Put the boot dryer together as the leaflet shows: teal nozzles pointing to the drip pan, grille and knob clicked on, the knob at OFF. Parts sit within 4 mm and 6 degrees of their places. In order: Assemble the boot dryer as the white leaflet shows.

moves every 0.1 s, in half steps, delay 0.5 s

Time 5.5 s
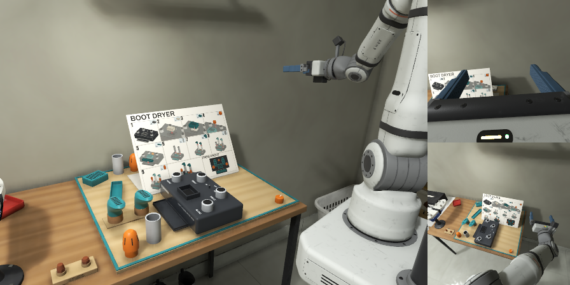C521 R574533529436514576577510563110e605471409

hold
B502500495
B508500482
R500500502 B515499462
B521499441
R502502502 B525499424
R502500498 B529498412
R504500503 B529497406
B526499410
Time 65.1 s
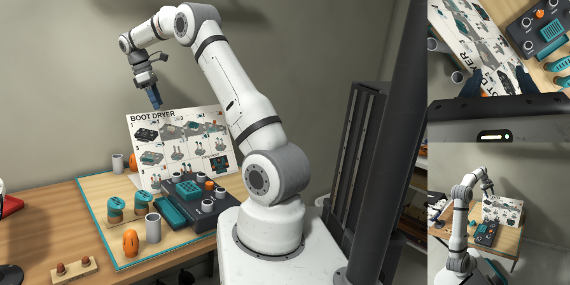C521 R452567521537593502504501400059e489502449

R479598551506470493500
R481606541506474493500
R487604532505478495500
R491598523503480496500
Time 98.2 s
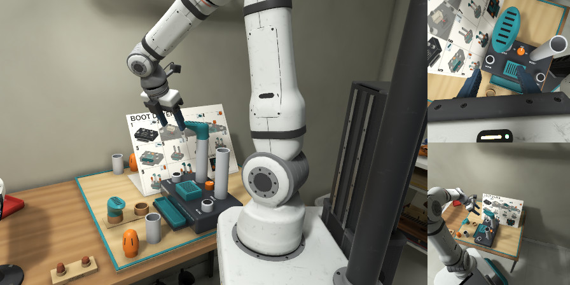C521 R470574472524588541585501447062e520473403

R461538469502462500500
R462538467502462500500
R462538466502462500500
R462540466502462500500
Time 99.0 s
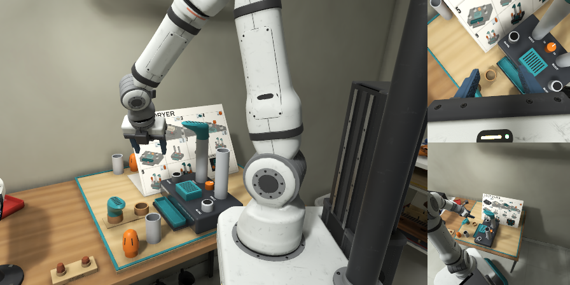C521 R454590459500586551600501498068e514474403

R452552457502466502500
R454552458502468502500
R463550470502476502500
R473542482500484502500
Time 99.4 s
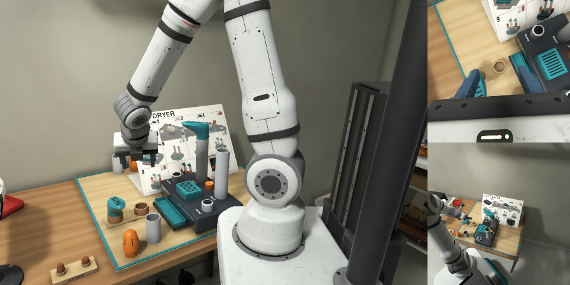C521 R444600451484584551596501528068e505476403

R485526493
hold
hold
hold
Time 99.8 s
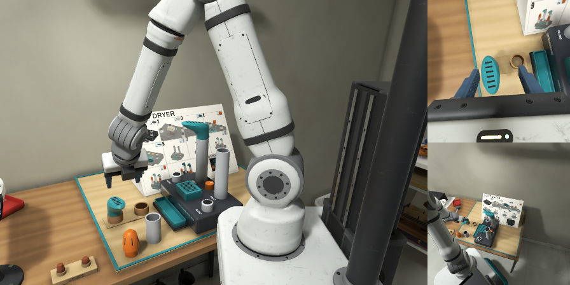C521 R436609443473583548588501548068e496480403

hold
hold
R496518507
R491540514502498498500
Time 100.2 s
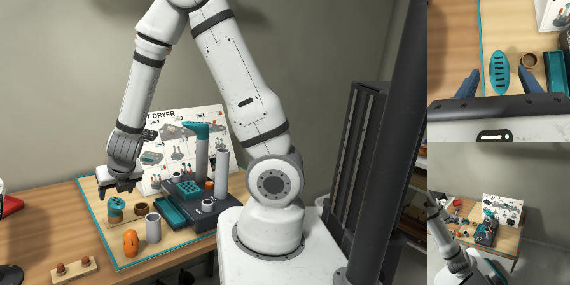C521 R432615441469583546584501554068e489483404

R486556519
R486556519
R490546516
R491536512
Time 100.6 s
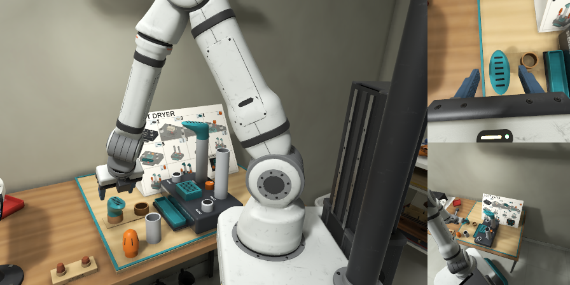C521 R432616441469583546584502554068e488483405

R494520507
hold
hold
R502498498500500500466
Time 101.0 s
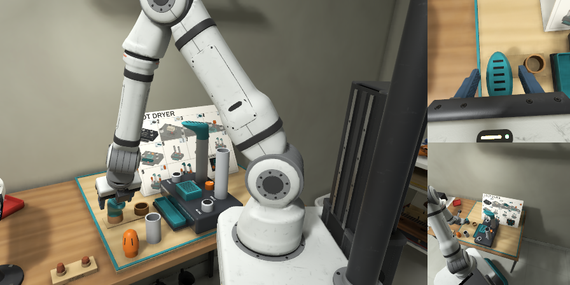C521 R430626445470583547584500554068e479489408

hold
R500500500
hold
hold
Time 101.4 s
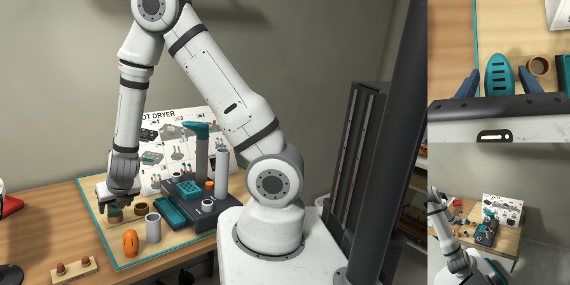C521 R429630446469583547584500554068e475493411

hold
hold
hold
R502478500
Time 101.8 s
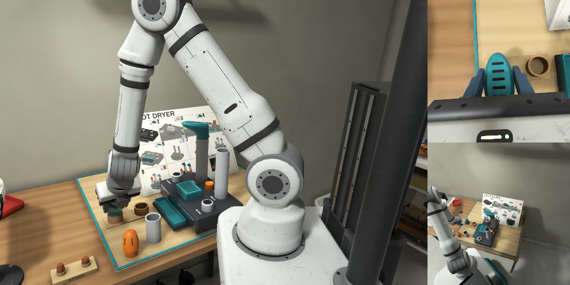C521 R429630446469583547584500554047e475493410

R506452501500502500500
R523432507500510500500
R544428513500518500500
R559432519500528500500
R567438520500534498500
R568444518500538498500
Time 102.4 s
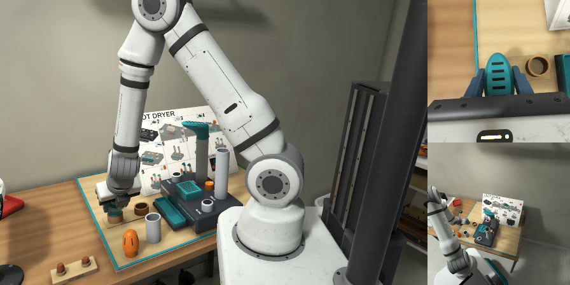C521 R429627446470583547584500554046e479490409

R566450518500538498500
R562452517500538498500
R558454514500538500500
R556456514500540500500
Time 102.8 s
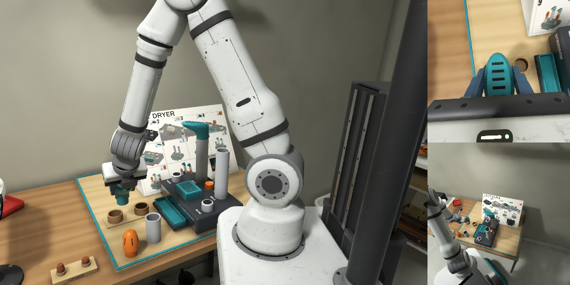C521 R437614448475583550590501544046e491483407

R554458513500540498500
R552458513500538498500
R550458513502538498500
R550458513502538500500
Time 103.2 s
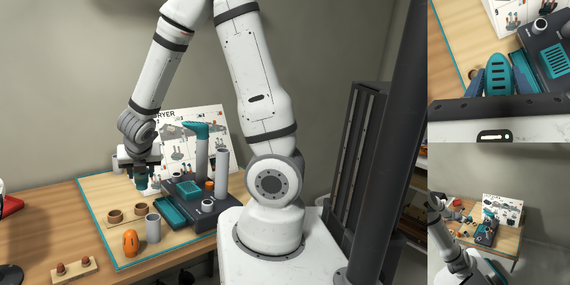C521 R451602452490583554599501517046e507476403

R551458511500538500500
R553458511500538500500
R553456511500538498500
R553456511500538498500
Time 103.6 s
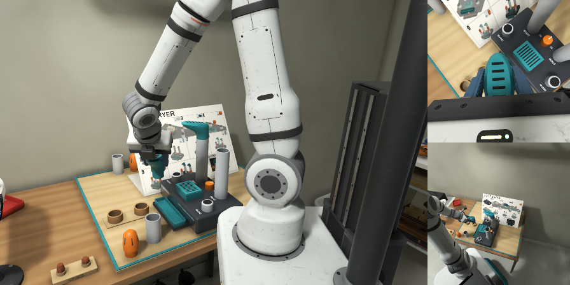C521 R463594454505583555599501489046e516473401

R551456511500538498500
R555456511500538500500
R557454512500538500500
R565456514500538498500
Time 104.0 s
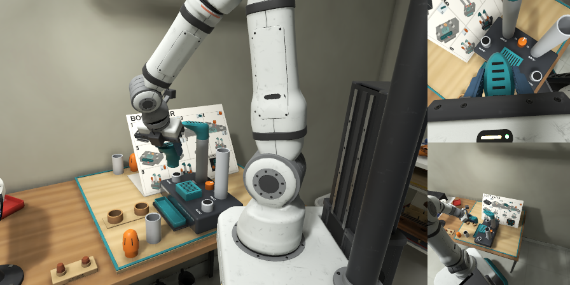C521 R474585456519583552593501463046e524472398

R572462515502538498500
R576480518502536498500
R578498516500530498500
R559516512500522498500
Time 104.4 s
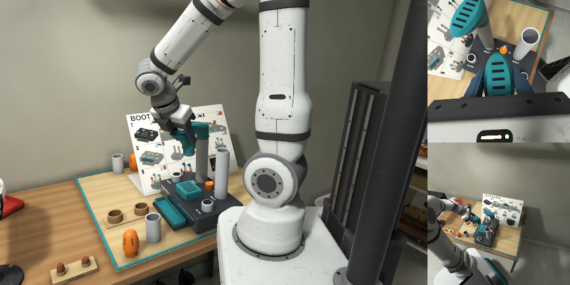C521 R485576459532584544580501440046e531472396

R537524508500514500500
R517520506
hold
hold
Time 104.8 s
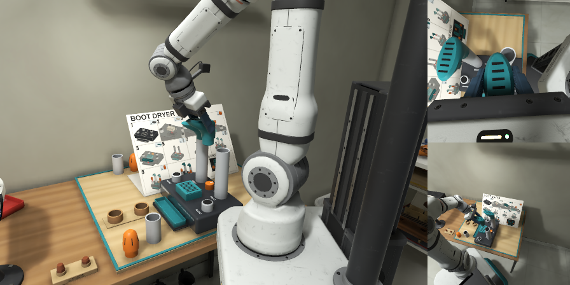C521 R498570461542583536563501423046e535471393

hold
hold
R500502498
R500506498502500500500
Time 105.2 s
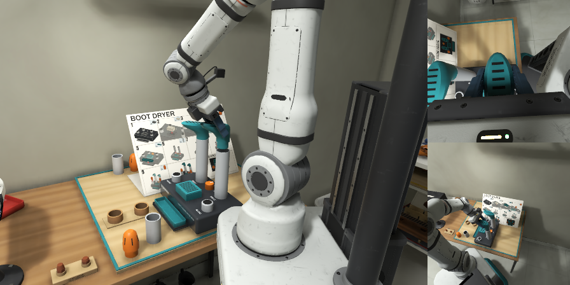C521 R507574463546584530554501416046e535471393

R500510498
R500510500
R500510500
R500510500
R500510500
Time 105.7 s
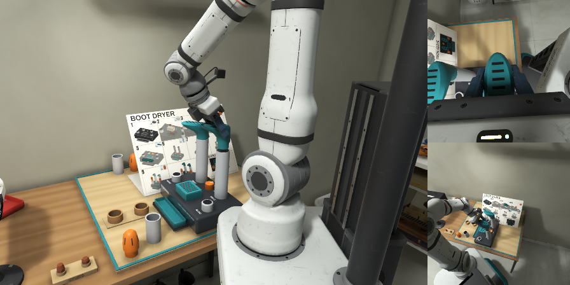C521 R507574463546583530554501416046e535471393

R500510500
R500512500
R500512500
R500510500
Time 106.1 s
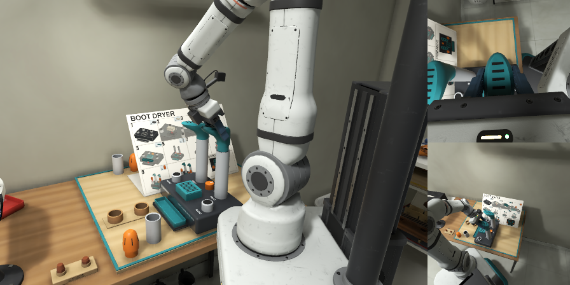C521 R507577463546583531554501416046e534471394

R500510500
R500510500
R500510500
hold
